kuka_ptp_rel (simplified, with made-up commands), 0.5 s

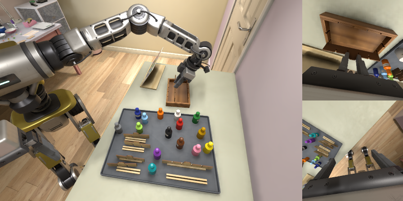R joints 115 11 -90 86 114 -97 76, 403 16 267, 0 0 -100, 0 -100 0, 110. L joints -38 106 3 59 -53 93 11, 271 603 74, -32 -30 -90, 70 -72 0, 23. Torso joints 375. Base. Camera 623 184 560, -54 38 -75, 62 79 -4

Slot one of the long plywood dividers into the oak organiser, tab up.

L: PTP_REL {A1 -1.55, A2 0.03, A3 0.60, A4 -0.22, A5 0.46, A6 -0.72, A7 -0.29}
L: GRIP(0.0)
